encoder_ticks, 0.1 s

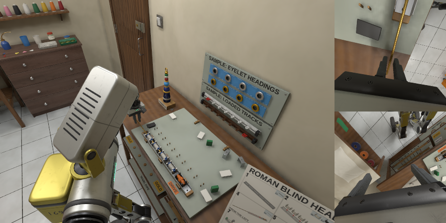R joints 145 73 -102 122 -53 115 -124, 270 -300 315, 0 0 -100, 0 100 0, 110. L joints 107 132 -105 119 -101 94 -76, 152 535 55, 0 0 -100, -90 -44 0, 18. Torso joints 354. Base. Camera 259 -367 862, 8 77 -64, 99 -11 -1
3696,2883,892,3439,1446,3358,635,110,3271,3550,853,3401,899,3118,1183,18,354,0,0,2048

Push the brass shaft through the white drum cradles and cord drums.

3696,2883,892,3438,1446,3359,634,110,3267,3558,872,3331,899,3117,1104,18,354,0,0,2048
